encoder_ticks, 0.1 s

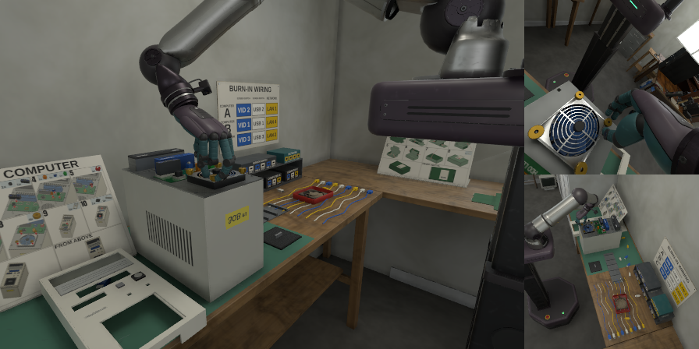R joints -11 63 34 79 -14 78 -146, 409 254 274, 1 1 -100, -98 -19 -1, 22, tips 15 28 124, 24 65 125, 6 65 125, -10 40 66, -22 39 59. Torso joints 894. Base. Camera -26 614 422, 63 -73 -26, -76 -65 0
1918,2763,2431,2949,1886,2935,387,22,15,28,124,24,65,125,6,65,125,-10,40,66,-22,39,59,894,0,0,2048

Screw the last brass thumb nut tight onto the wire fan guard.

1844,2775,2435,2933,1735,3015,201,22,15,28,124,24,65,125,6,65,125,-10,40,66,-21,39,59,895,0,0,2048
